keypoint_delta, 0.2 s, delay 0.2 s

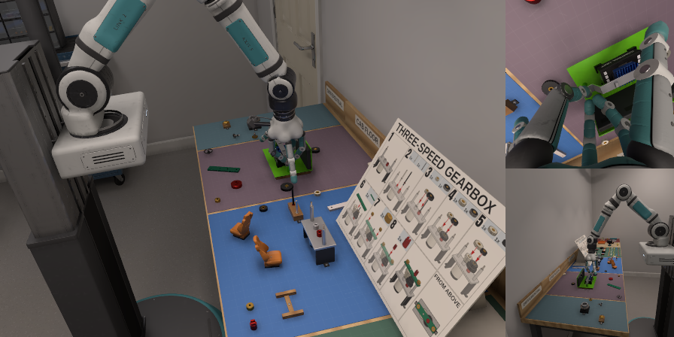R 36 642 1115, 1 98 19, 92 -8 37, 11, tips 0 -14 147, 107 -34 135, 7 10 146, -8 11 147, -113 -37 129. Base. Camera 709, -6 52 85, 99 11 0

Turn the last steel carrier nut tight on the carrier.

R500500500518504477483496520t500500500i506498494m500500500r500500500l500500500 B500500500
